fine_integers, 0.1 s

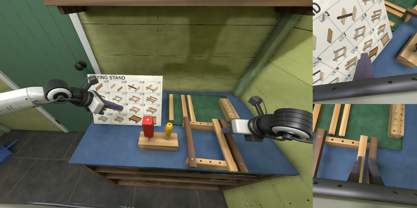R 441 -307 913, 44 0 -90, 0 -100 0, 21. L 510 232 952, 48 -41 -77, -65 -76 0, 0. Base. Head 5 45. Camera 151 7 1357, 71 6 -71, 9 -100 0
44130,-30733,91306,30569,-52,7157,2055,50955,23207,95210,25826,-9639,9266,0,0,0,0,884,7845

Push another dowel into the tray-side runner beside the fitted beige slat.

48500,-32757,91112,30526,-58,7353,1306,50950,23176,95186,25826,-9640,9264,7,-2,-3,0,886,7838
